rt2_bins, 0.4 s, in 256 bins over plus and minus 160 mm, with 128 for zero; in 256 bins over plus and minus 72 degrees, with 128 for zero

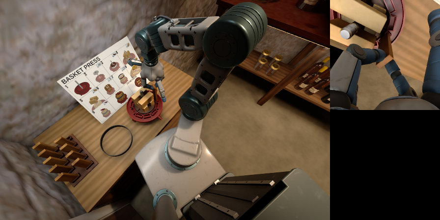R 399 -52 179, 0 0 -100, 2 -100 0, 5, tips 0 -12 156, 97 0 156, 0 12 156, -97 0 155. Base. Camera -5 129 738, 40 -25 -88, -52 -85 0

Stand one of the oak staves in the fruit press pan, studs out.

0 128 128 121 128 128 128 255 128 128 128 128 128 128 128 128 128 128 128 128 128 128 128
